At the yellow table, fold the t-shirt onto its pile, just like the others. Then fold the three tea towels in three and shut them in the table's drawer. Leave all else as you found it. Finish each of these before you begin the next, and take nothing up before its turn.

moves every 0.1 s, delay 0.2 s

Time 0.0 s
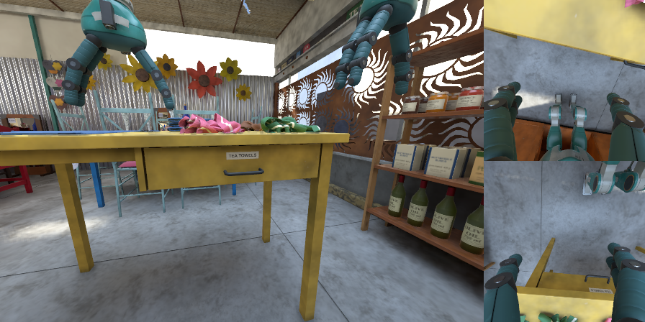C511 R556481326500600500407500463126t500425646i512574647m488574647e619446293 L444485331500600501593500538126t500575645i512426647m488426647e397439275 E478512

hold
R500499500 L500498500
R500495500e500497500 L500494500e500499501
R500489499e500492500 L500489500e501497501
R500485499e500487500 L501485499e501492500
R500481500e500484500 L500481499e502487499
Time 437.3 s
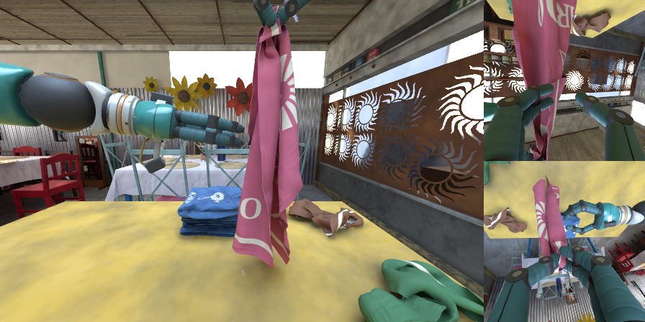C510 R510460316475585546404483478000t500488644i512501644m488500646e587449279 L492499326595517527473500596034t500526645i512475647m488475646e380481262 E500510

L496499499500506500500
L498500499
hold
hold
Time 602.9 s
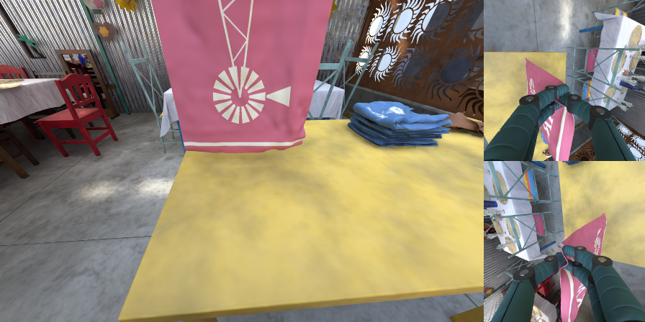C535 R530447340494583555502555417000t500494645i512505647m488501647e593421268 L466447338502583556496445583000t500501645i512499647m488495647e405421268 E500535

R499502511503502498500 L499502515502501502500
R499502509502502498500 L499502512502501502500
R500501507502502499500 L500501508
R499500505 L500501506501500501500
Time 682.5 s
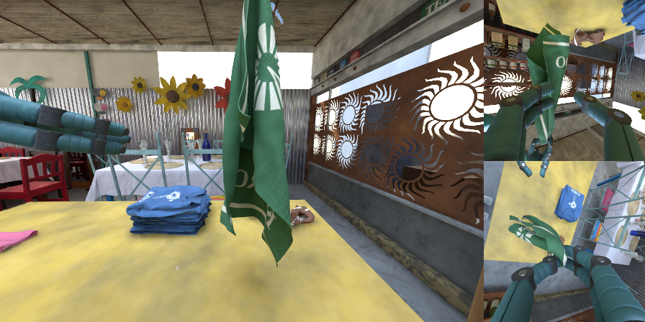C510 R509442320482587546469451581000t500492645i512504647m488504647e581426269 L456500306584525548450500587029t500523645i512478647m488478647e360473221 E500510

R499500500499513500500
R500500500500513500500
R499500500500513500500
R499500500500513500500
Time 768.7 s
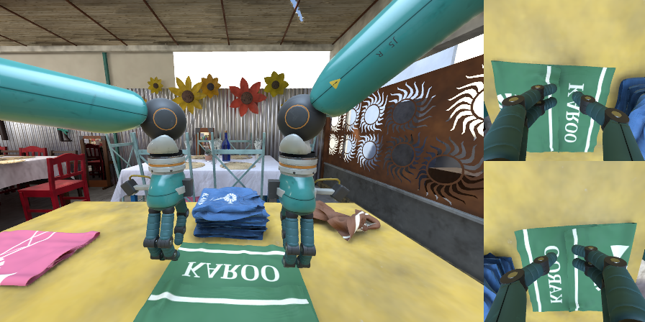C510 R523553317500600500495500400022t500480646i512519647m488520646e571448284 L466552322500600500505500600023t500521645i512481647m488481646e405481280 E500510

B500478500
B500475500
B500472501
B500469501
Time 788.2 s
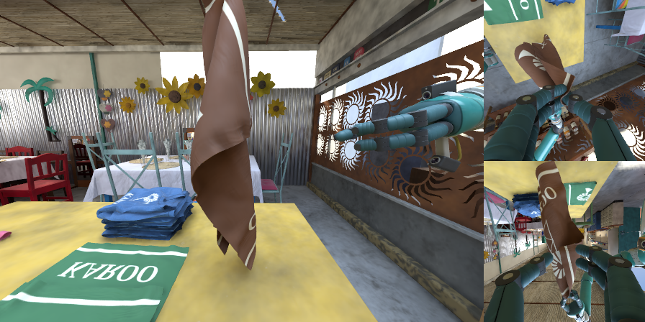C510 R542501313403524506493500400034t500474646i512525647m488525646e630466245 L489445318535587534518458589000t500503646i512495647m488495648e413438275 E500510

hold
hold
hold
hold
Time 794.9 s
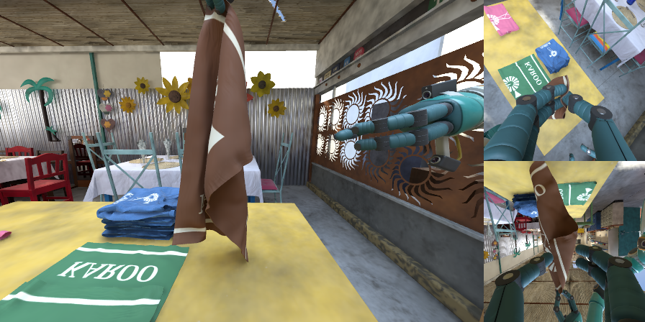C510 R542501313403524506493500400034t500474646i512525647m488525646e630466245 L490446325468583545564484575000t500504646i512495647m488495648e444417267 E500510

hold
hold
hold
hold
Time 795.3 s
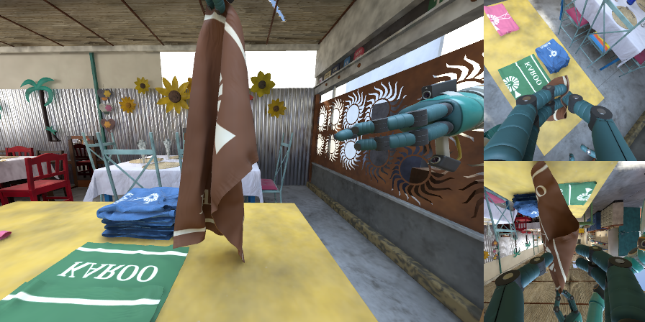C510 R542501313403524506493500400034t500474646i512525647m488525646e630466245 L490446325468583545564484575000t500504646i512495647m488495648e444417267 E500510

hold
hold
hold
hold
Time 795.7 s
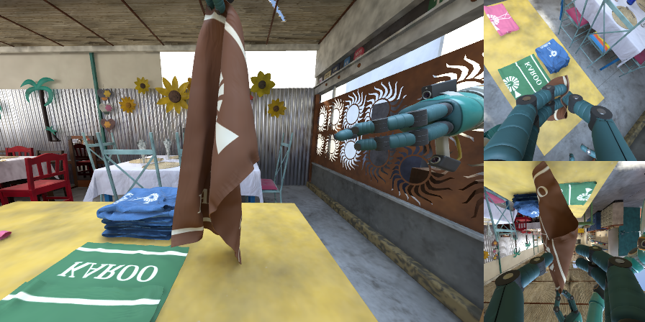C510 R542501313403524506493500400034t500474646i512525647m488525646e630466245 L490446325468583545564484575000t500504646i512495647m488495648e444417267 E500510

hold
hold
hold
hold
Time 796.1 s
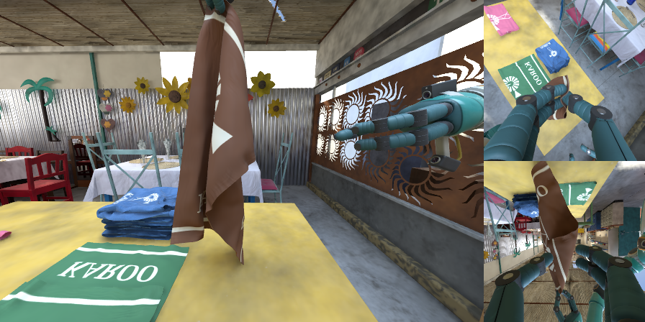C510 R542501313403524506493500400034t500474646i512525647m488525646e630466245 L490446325468583545564484575000t500504646i512495647m488495648e444417267 E500510

hold
hold
hold
hold
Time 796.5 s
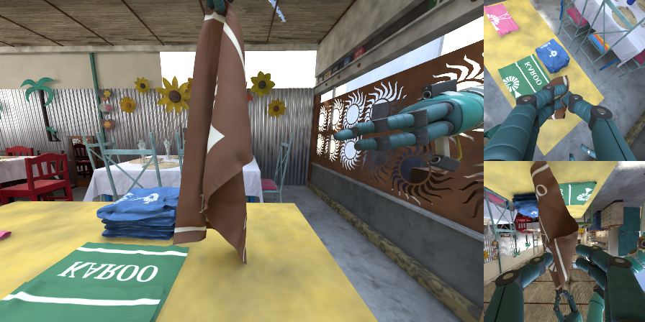C510 R542501313403524506493500400034t500474646i512525647m488525646e630466245 L490446325468583545564484575000t500504646i512495647m488495648e444417267 E500510

hold
hold
hold
hold
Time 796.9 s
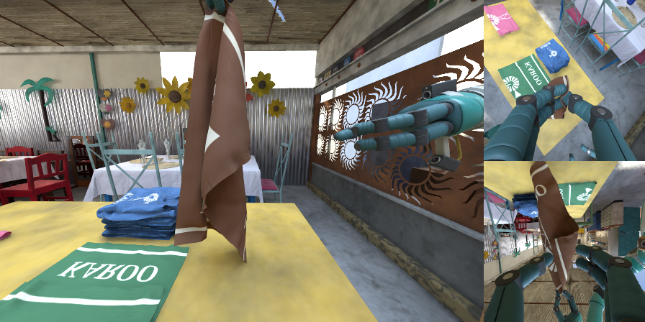C510 R542501313403524506493500400034t500474646i512525647m488525646e630466245 L490446325468583545564484575000t500504646i512495647m488495648e444417267 E500510

hold
hold
hold
hold
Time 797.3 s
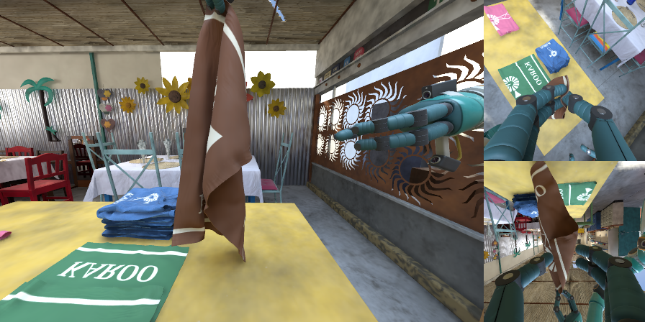C510 R542501313403524506493500400034t500474646i512525647m488525646e630466245 L490446325468583545564484575000t500504646i512495647m488495648e444417267 E500510

hold
hold
hold
hold
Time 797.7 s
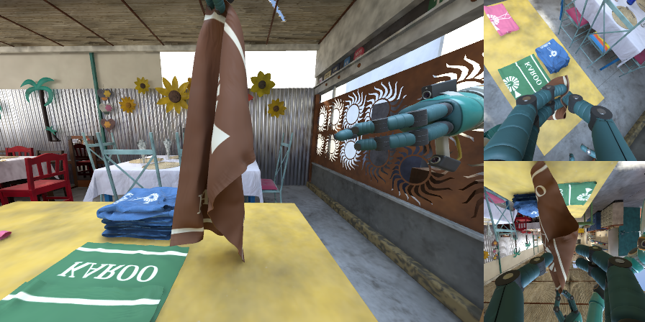C510 R542501313403524506493500400034t500474646i512525647m488525646e630466245 L490446325468583545564484575000t500504646i512495647m488495648e444417267 E500510

hold
hold
hold
hold
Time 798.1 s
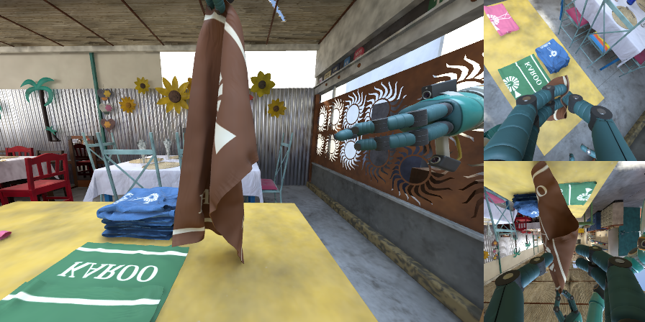C510 R542501313403524506493500400034t500474646i512525647m488525646e630466245 L490446325468583545564484575000t500504646i512495647m488495648e444417267 E500510

hold
hold
hold
hold
hold
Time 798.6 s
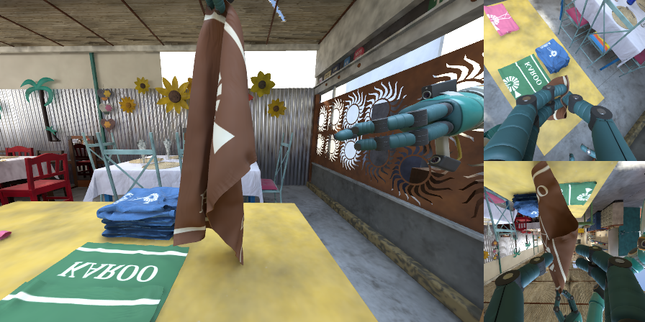C510 R542501313403524506493500400034t500474646i512525647m488525646e630466245 L490446325468583545564484575000t500504646i512495647m488495648e444417267 E500510

hold
hold
hold
hold
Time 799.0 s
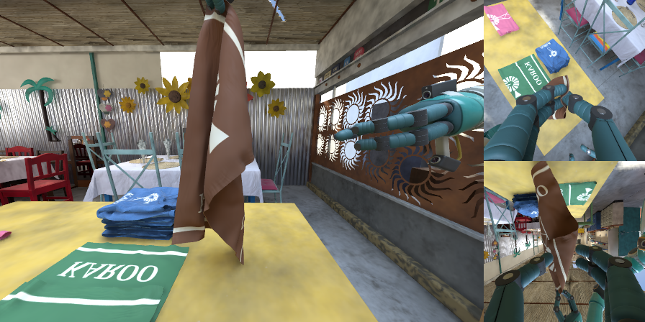C510 R542501313403524506493500400034t500474646i512525647m488525646e630466245 L490446325468583545564484575000t500504646i512495647m488495648e444417267 E500510

hold
hold
hold
hold
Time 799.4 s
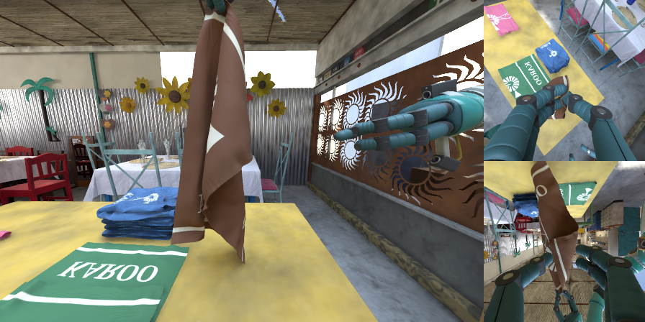C510 R542501313403524506493500400034t500474646i512525647m488525646e630466245 L490446325468583545564484575000t500504646i512495647m488495648e444417267 E500510

hold
hold
hold
hold
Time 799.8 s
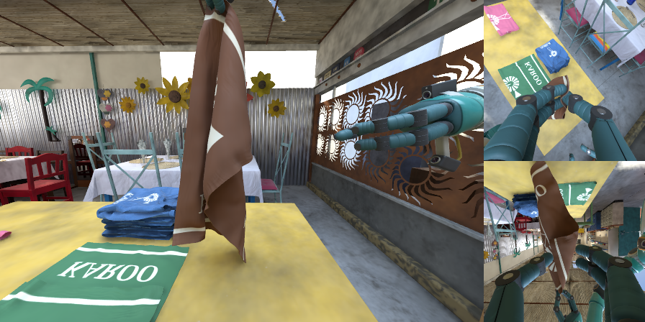C510 R542501313403524506493500400034t500474646i512525647m488525646e630466245 L490446325468583545564484575000t500504646i512495647m488495648e444417267 E500510

hold
L500500500500501499500
L500500500501501497500
L499500501502501495500
L499500500502501494500
L499500501503502493500e483498497
L499500501504502491500
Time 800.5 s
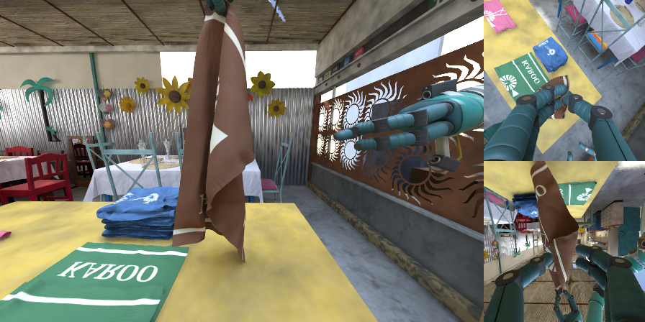C510 R542501313403524506493500400034t500474646i512525647m488525646e630466245 L490446326475584548564478573000t500503646i512495647m488495648e440417267 E500510

L498500500504502490500
L498501501504503489500
L498500501504503488500
L498500501505503487500
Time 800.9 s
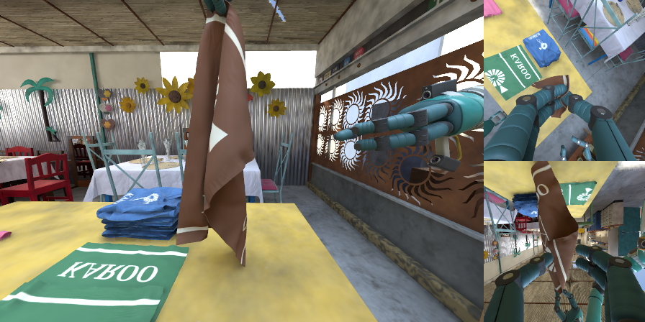C510 R542501313403524506493500400034t500474646i512525647m488525646e630466245 L489446326486584553563466570000t500503646i512495647m488495648e430417266 E500510

L498500501505503487500
L498501501504503488500
L498501501504503488500
L499501501505502488500
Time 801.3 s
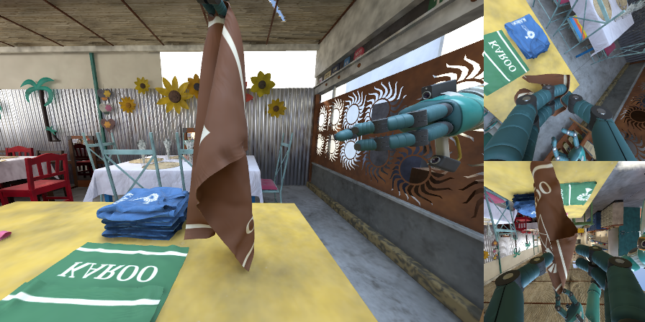C510 R542501313403524506493500400034t500474646i512525647m488525646e630466245 L489446327505581559558450564000t500503646i512495647m488495648e419420266 E500510

L498501501505502488500
L498500501505503488500e476508494
L498501501504503488500
L498501501504503488500
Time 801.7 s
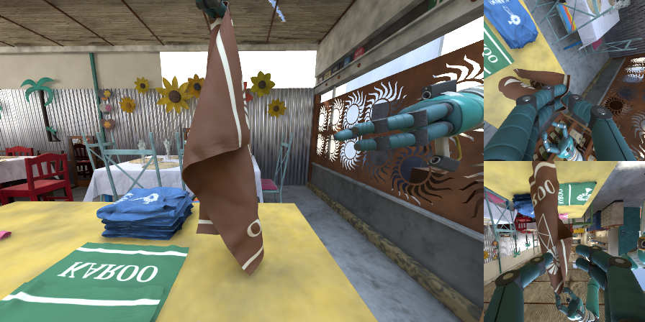C510 R542501313403524506493500400034t500474646i512525647m488525646e630466245 L489447327523573565549434557000t500503646i512495647m488495648e408424264 E500510

L499502502504503488500
L499501502505503488500
L499500501505503488500
L498501501505503488500
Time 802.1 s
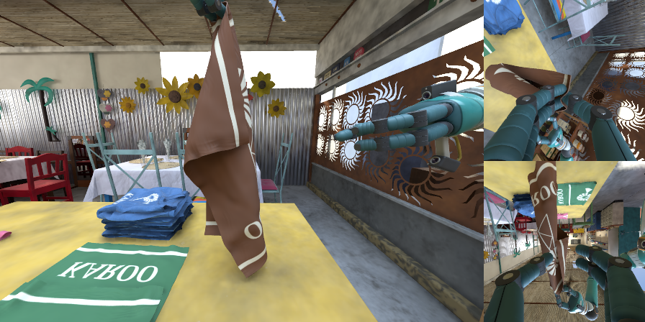C510 R542501313403524506493500400034t500474646i512525647m488525646e630466245 L489447328536564567540424551000t500503646i512495647m488495648e399429262 E500510

L498501501505503487500
L498502502504502488500
L499501501504502489500
L500501501504502490500
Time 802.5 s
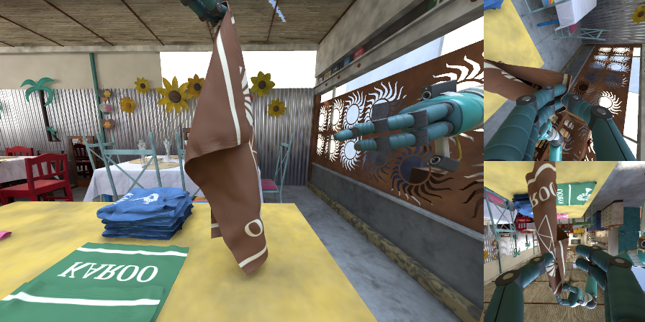C510 R542501313403524506493500400034t500474646i512525647m488525646e630466245 L488447328550551570527414544000t500503646i512495647m488495648e391435260 E500510

L499501501503502492500
L499501501502502493500
L500501501502501495500
L500500500502501496500
